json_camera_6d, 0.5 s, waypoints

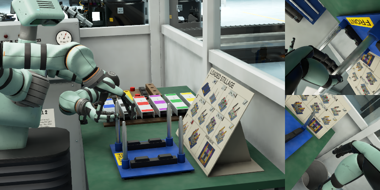R -80 61 1349, 3 97 26, 99 -7 14, 81, tips 13 -10 103, 18 89 104, 3 90 105. L -95 74 1684, 100 0 3, -2 -32 95, 11, tips 13 -28 105, 17 -52 106, 4 -51 106. Base. Camera 648, -3 -97 -26
{"right": {"position": [-0.080, 0.061, 1.349], "rotation": [-0.156, -0.251, 0.955, 0.987, -0.066, 0.144], "gripper": 0.081, "thumb": [0.013, -0.010, 0.103], "index": [0.018, 0.089, 0.104], "middle": [0.003, 0.090, 0.105]}, "left": {"position": [-0.095, 0.074, 1.684], "rotation": [-0.013, 0.947, 0.321, -0.025, -0.321, 0.947], "gripper": 0.011, "thumb": [0.013, -0.028, 0.105], "index": [0.017, -0.052, 0.106], "middle": [0.004, -0.051, 0.106]}, "base": [0.000, 0.000, 0.000]}

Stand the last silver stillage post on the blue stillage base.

{"right": {"position": [-0.080, 0.060, 1.350], "rotation": [-0.155, -0.251, 0.955, 0.987, -0.071, 0.142], "gripper": 0.081, "thumb": [0.013, -0.010, 0.103], "index": [0.018, 0.089, 0.104], "middle": [0.003, 0.090, 0.105]}, "left": {"position": [-0.095, 0.088, 1.687], "rotation": [-0.014, 0.947, 0.321, -0.025, -0.321, 0.947], "gripper": 0.000, "thumb": [0.012, -0.036, 0.102], "index": [0.017, -0.047, 0.104], "middle": [0.004, -0.048, 0.104]}, "base": [0.000, 0.000, 0.000]}
